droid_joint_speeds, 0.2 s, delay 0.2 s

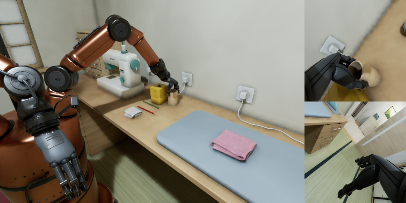R joints -21 35 10 107 -77 38 85, 509 20 211, 0 0 -100, 100 0 0, 81, tips 13 -10 103, 18 89 104, 3 90 105, -11 90 102. L joints 51 32 -32 94 59 3 -43, 182 732 78, 1 -1 -100, -8 -100 1, 60, tips 13 -6 105, 17 -84 106, 3 -73 106, -11 -70 102. Torso joints 24. Camera 845 -27 523, -67 59 -44, 68 74 -5

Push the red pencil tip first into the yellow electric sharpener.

[0.00, 0.00, 0.00, 0.00, 0.00, 0.00, 0.00, 0.00, 0.000, 0.000, 0.000, 0.000, 0.000, 0.000, 0.000, 0.000, 0.000, 0.000, 0.000, 0.000, -0.15, 0.02, -0.19, -0.02, -0.01, 0.08, 0.08, 0.52, 0.001, -0.007, -0.003, 0.000, 0.010, 0.000, 0.004, 0.023, -0.003, 0.005, 0.014, 0.000, 0.000]
